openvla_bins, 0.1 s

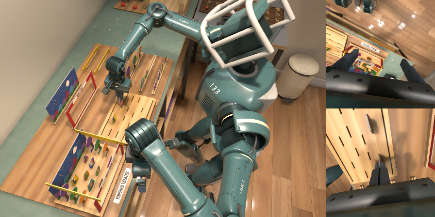R -202 -54 1193, -4 58 81, -96 -23 13, 2. L -58 181 751, -4 58 81, -1 81 -58, 110. Base. Camera 1046, 4 -58 -81

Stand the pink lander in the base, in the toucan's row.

128 129 129 128 128 128 0 128 128 128 128 128 128 255 128 128 128
